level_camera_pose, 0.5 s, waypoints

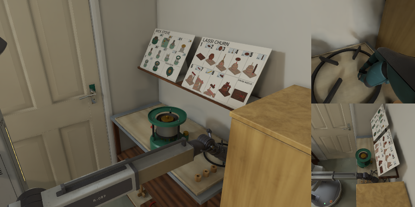R 342 809 999, 5 83 56, 98 7 -20, 0, tips 15 41 121, 16 58 122, 6 35 81, -8 29 69, -16 31 58. Base. Camera 845, -1 43 90, 100 3 0
R585702500505583556598507480000t500500500i500500500m500500500r500500500l500500500 B500500500

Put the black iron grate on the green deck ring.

R586694500505583556598507480000t504528484i505474489m501499494r500500495l500500499
